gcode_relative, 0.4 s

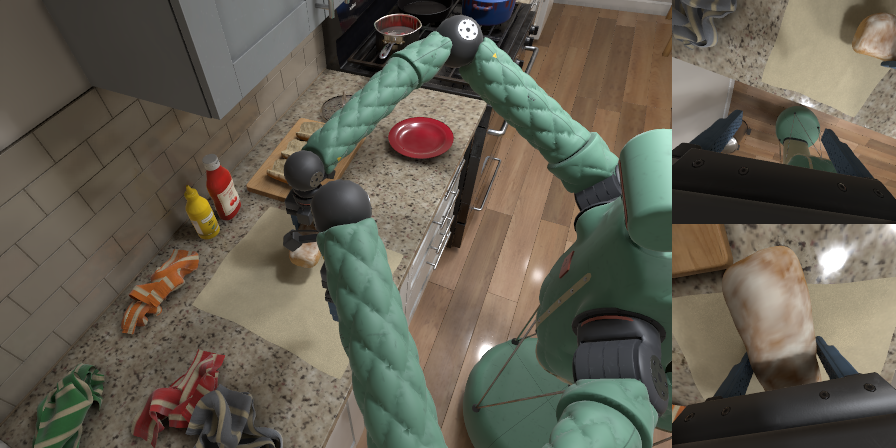R 760 69 515, 0 0 -100, -100 1 0, 80. L 579 302 695, 0 0 -100, 0 -100 0, 110. Base. Camera 411 681 1366, 27 -58 -76, -94 -33 -8

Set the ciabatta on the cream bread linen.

T1 G91 G1 X35.0 Y59.2 Z-9.7 A-0.5 B0.0 C-4.5 S78.1
